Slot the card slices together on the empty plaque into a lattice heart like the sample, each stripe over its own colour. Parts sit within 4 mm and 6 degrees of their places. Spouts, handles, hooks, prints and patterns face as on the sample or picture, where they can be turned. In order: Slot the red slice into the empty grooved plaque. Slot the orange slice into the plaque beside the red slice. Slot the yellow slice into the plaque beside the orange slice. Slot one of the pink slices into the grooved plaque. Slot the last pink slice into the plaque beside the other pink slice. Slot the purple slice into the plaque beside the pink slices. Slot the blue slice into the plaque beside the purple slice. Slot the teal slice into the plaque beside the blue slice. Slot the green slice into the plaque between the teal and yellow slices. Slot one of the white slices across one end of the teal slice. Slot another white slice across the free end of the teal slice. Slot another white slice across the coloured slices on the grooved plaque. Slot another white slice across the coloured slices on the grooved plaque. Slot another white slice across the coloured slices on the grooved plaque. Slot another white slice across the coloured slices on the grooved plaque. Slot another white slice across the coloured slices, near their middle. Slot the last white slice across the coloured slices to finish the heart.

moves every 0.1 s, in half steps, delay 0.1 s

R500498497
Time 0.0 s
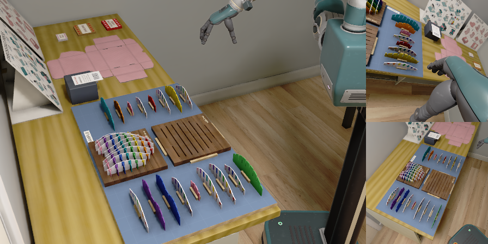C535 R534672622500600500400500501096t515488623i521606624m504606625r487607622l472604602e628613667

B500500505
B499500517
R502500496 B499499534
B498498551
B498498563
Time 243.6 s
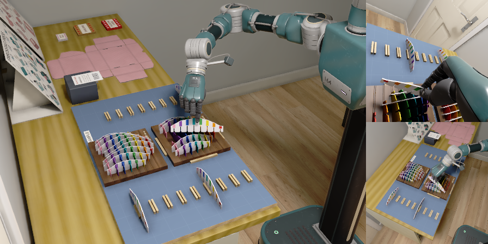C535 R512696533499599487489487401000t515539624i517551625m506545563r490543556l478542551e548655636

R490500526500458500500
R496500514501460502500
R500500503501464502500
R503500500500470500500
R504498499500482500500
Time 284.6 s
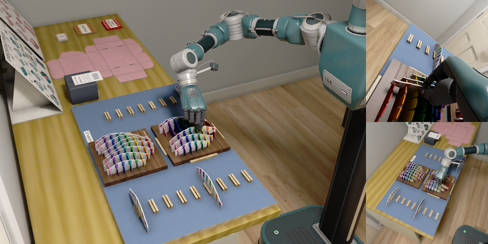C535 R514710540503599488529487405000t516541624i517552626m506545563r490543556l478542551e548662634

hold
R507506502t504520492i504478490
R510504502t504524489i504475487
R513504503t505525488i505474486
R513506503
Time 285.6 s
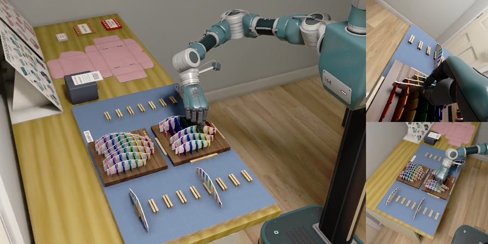C535 R515710541502599487529487405000t514543623i516553626m506545563r490543556l478542551e550661636

R504514499
R503514497
R500514497
Rt506523489
hold
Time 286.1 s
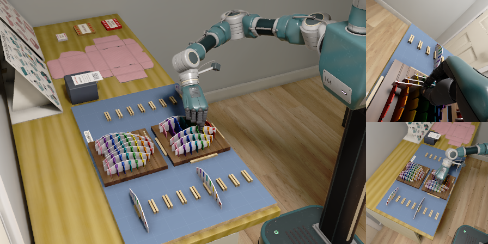C535 R515711541502599487529487405000t514543623i517553626m506545563r490543556l478542551e549662636

hold
hold
hold
R503504500503500497500t506520491i505475488
R502498499505500496500t506516494i504479491
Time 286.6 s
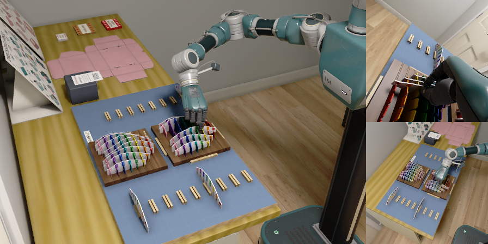C535 R515711540502599487529487405000t514543623i517553626m506545563r490543556l478542551e549662635

R502498499t505513495i503482492
Rt505511496i503485494
Rt504511496i502486494
Rt503510497i500487495
Rt502509497i500488495
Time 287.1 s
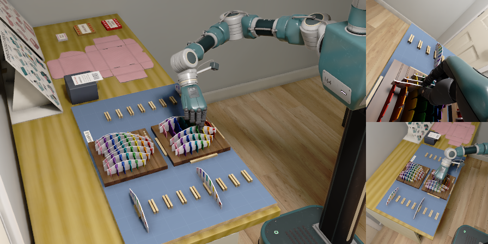C535 R514710540504599489529488405000t516542624i518553626m506545563r490543556l478542551e549661635

Rt503508497i501489496
Rt502506498i500492497
Rt501501500i501498500
Rt501500500i501501500
Rt501499500i501501500
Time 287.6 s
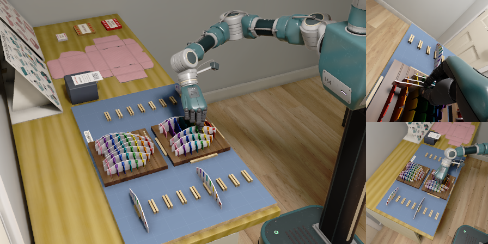C535 R515710540504599489529488405000t515541624i516554626m506545563r490543556l478542551e549661635

Rt500498500i500502500
Rt501498500i500504500
Rt500496500i499509501
R502498499i499510500
R502498499t500499500i499511499
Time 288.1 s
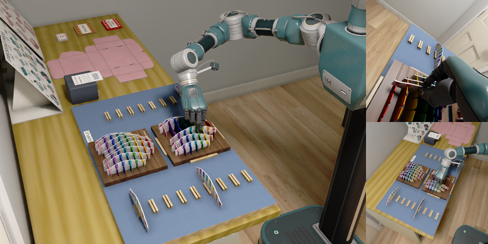C535 R515710540504599489529489405000t516537624i517554626m506545563r490543556l478542551e549662635

Ri500501498
Ri500499499m500498503r500498504l500498504
Rt499499500i499497500m500499503r500499504l500499503
Ri499498500m500499508r500498507l501498506
Rm500501505l500500503
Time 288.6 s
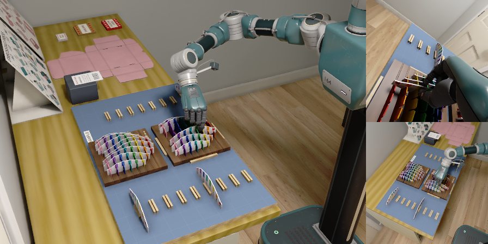C535 R514710540504599489529489405001t516536624i517560626m506544565r490541559l478541554e549661635

R503500497m500500504r500500504l500500503
R502502499m500500502r500500502l500500502
R503504500m500500502r500500502
R503506500m500500502
R504506499m500500502r500500502l500500501
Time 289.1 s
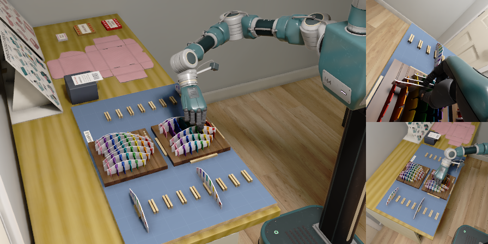C535 R514711540504599489529488405001t515535624i516559626m506544571r490541564l478540558e549662635

R503506497m500500502
R504504499l501499501
hold
R506500501
R506500501
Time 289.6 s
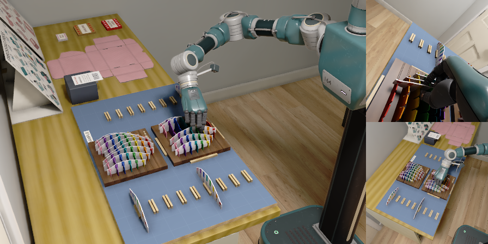C535 R515712541504599489529488405001t515535624i516559626m506544574r490541566l479539559e549662635

R507500502
R506498501
hold
Rt501500500
hold
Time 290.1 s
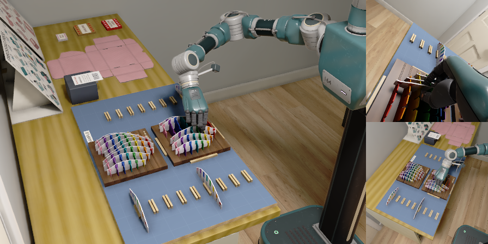C535 R515712541504599489529488405001t514535624i516559626m506544574r490541566l479539560e549662635

R502500499500498500500t501503500i500496500
R502500499500494500500t500505500i500495500
R502500499500492500500i501495500
Rt501504500i501494500
Rt501504500
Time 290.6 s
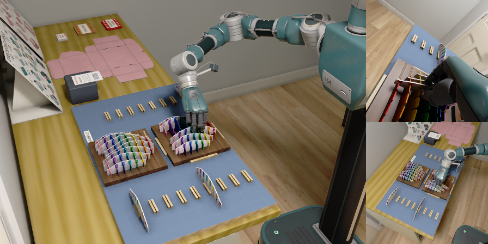C535 R515713541505599489533488406000t514539624i516555626m506544574r490541566l479539560e549662634

Rt501505498i501494498r500500499
Rt501513495i502487494m500500497r500500497l500500498
Rt502519491i503480490
Ri503482491m500500497r500500497l501500497
R503500500499500498500i503481492m500500497r500500497
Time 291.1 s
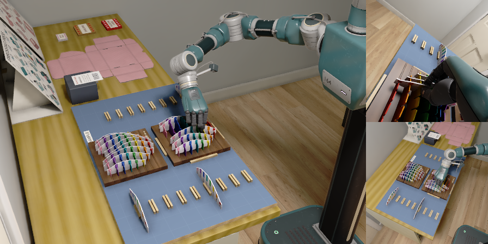C535 R515713541504599489533488406000t515541624i518552625m506544571r490541564l479539558e549663634

R500500500492498496500t502518493m500500497l501501497
R498500501485496494500m500500497r500500497
R497500503482496491500
R497502503485496491500m500500497r500500497l500500498
hold
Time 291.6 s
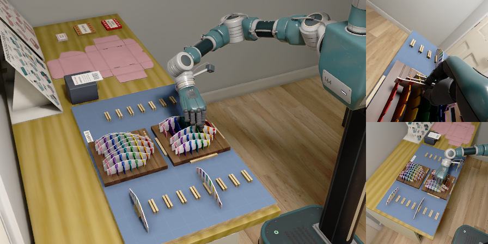C535 R515713541510597479534477409000t515542624i517552626m507544567r491540560l479540554e549664635

R500500500497498500500
R502500499i503481491m500501497r499501498l500501498
hold
hold
hold
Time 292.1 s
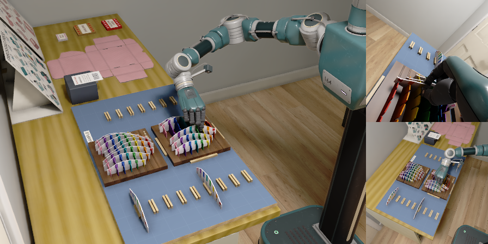C535 R514713541511597477535475410000t515542624i518552626m507545563r490541557l479541552e550665634

Rt502517493r500501499l500501499
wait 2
R503500497
R503502497
hold
R503504497
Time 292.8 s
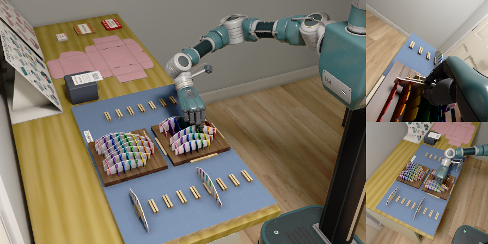C535 R514713541511597477535475410000t515542624i518552625m507545563r490542556l478542551e549665634

hold
R502504499501500502500
R502506499
R502506499503500500500
R502506499504500502500
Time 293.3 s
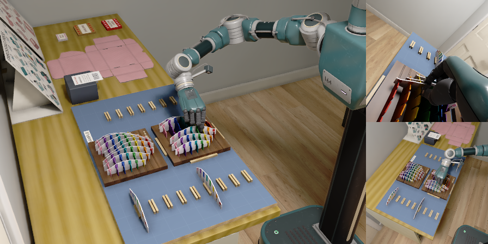C535 R515713541511597478535475410000t516542624i518552625m507545563r490542556l478542551e549665634

hold
R502506499504500502500
R500504497
hold
hold
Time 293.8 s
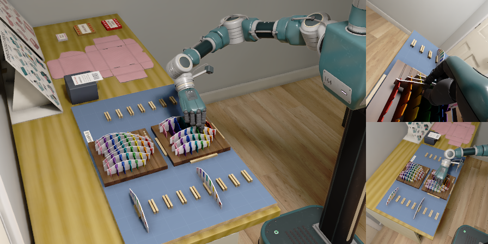C535 R515714541510598480535478409000t516542624i518552625m507545563r490542556l478542551e549665634

R503500497505504503500
R505496496509508505500t502514494i502483492r500501500
R505494496513510507500t502513495i502484493
R505494496512510506500t502513495i502486494e498482504
R504496499508506504500t502513495
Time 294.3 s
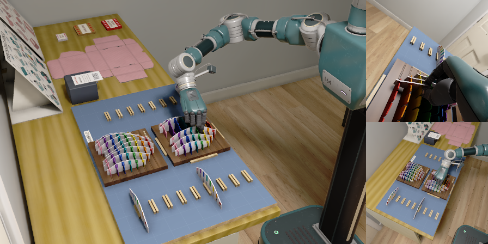C535 R515714541506599486531484406000t515541624i518552625m507545563r490542556l478542551e549664634

R504498499t500511496i496488495
Rt502511496
Ri501488495
hold
hold
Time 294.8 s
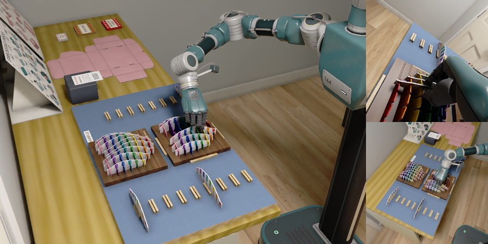C535 R515713541505599489529488405000t514541624i516552625m507545563r490543556l478542551e549662635

hold
R502498499t502507498i501493498
R502496499t500501500i500499500
Rt500499500i500501500
Rt500499500
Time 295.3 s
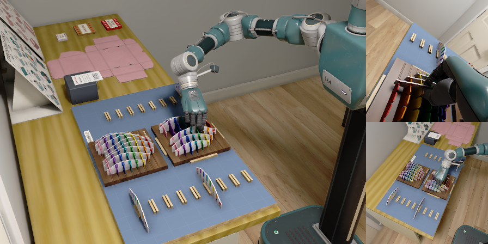C535 R515713541505599489529488405000t514540624i516553626m507545563r490543556l478542551e549662635

Rt500498499i500502499
Rt500498500i499502500
R504498499t500497500i499503500
Rm500500501
Rt501499500i500502500m500500502r500498502l500499501
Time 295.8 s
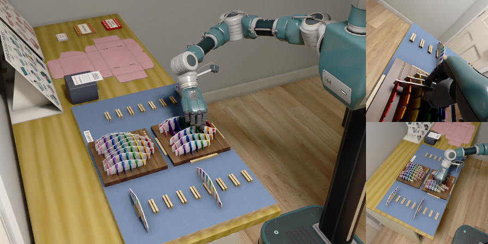C535 R515713541505599489529488405000t514537624i516555625m507545563r490543556l478542551e549662635

R502498499
Rm500500502r500499502l500499501
R503494497l500500501
R503484497i500501500m500498503r500500502l500500501
R502468499t500499500m500499505r500498503l501498503
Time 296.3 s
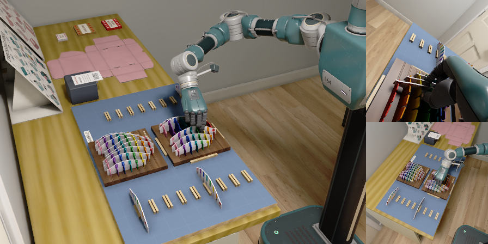C535 R515713541505599489529488405000t515536624i516557625m507545565r490541558l478541552e549662635

R500446497m500501504r500498503l501499505
R492434493m500501504r500498503l501499503
R465454482r500500502l500500502
R441486471r500500502l500500502
R450508473m500500502
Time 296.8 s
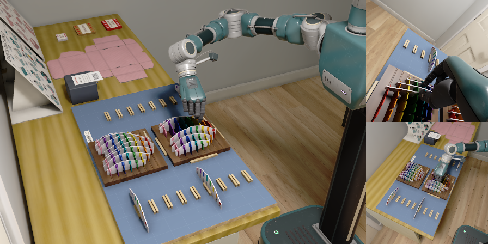C535 R512701539504599489529488405001t515535624i516558625m507544571r490539562l479539556e546659633

R476514486r500500502
R496510498498500501500m500499502l500500502
Rr500501501
Rr500501501
Rr500501501
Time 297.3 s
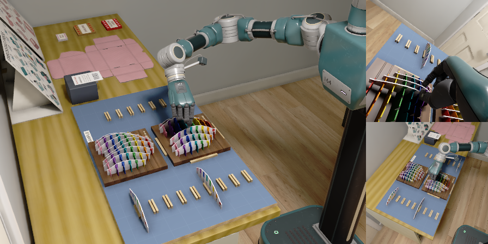C535 R504703536505599488529488405001t515535624i516558625m507544574r490539565l478539559e543661627

R503502497
R503510500
R503518500e503500503
R503522500
R503520500t501501500i500498500
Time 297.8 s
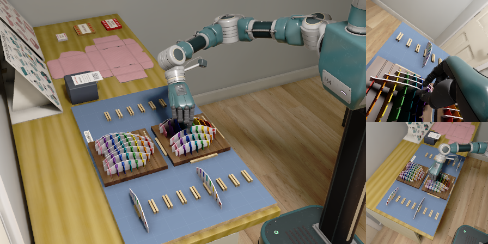C535 R504706536504599488529488405000t515535624i516558625m507543574r490540566l478539560e543662627

R503518500t500503500i500496500
R502512499i500495500
R503506497t500503501i500495500
Rt500503501i501495500
Rt500504500i500500499
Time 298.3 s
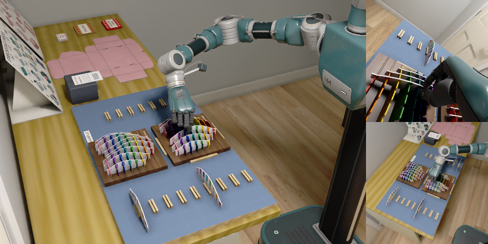C535 R505709536505599488529487405000t515538624i516554626m507543574r490540566l478539560e543663627

Rt501502499i501496499
Rt501507497i501491497m500500499r500500499l501500499
Rt501513495i502486495m500500497r500500497l501500497
Rt501515494i502486494
Rm500500497r500500497
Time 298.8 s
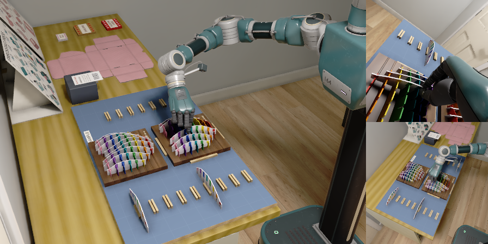C535 R505709536505599488529488405000t515539624i517551625m507544572r490540564l479539558e543663627

Rt502515494i502488495m500500497r500500497l501500498
R499500498t502515495m500500497l501500498
R497502497m500500497r500500497l500500498
R500502497i503486494m500500497r500500497l500500498
hold
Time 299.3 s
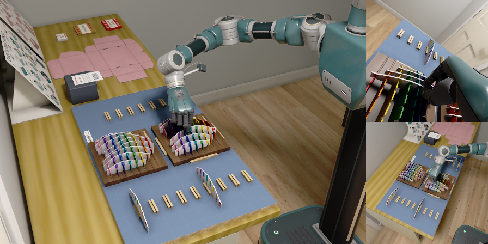C535 R504710536505599488529488405000t515540624i517552626m507544568r491540560l479539555e543663626

R504502499m500500497r500501498l500501498
R504502499
R504502499
R503502500m500501498r499501499l500501499
R503504500
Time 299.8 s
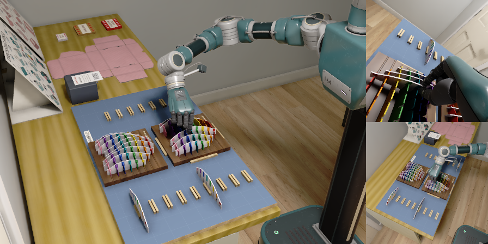C535 R504710536504599488529487405000t516541624i520552626m507544564r491541557l479541552e543663626

hold
R502506499r500501499l500501499
hold
R502506499
hold
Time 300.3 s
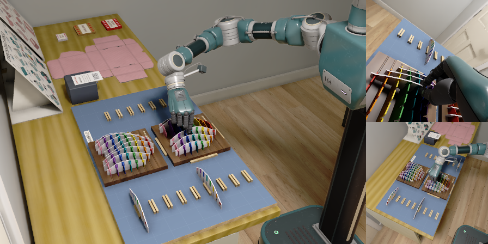C535 R504711536504599488529487405000t516541624i520552626m507545563r490542556l478542551e543663626

R502500499
R500500497
hold
hold
Rt501513495r500501500
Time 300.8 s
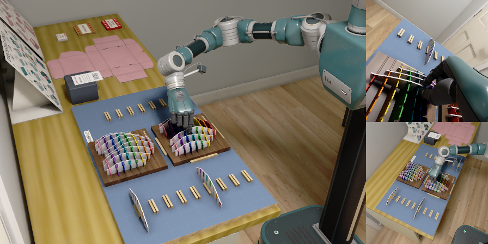C535 R504711536505599488529487405000t517541624i520552626m507545563r490542556l478542551e543663626

hold
hold
hold
hold
R502502499500502500500
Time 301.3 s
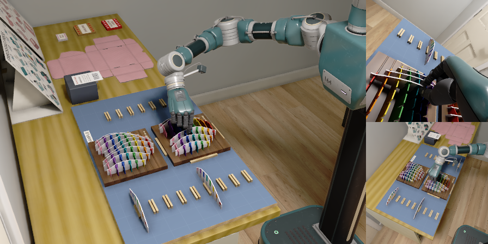C535 R504711536505599488529488405000t517541624i520552626m507545563r490543556l478542551e543663626

R503500500
R503502500
R504504502t502513495i499485494
hold
R503506500
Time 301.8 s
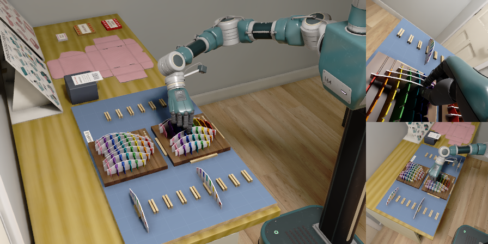C535 R504711536505599488529487405000t516541624i516552626m507545563r490543556l478542551e543663627

hold
R499506498500500500500
R497506497
R497508497
hold
R500508500
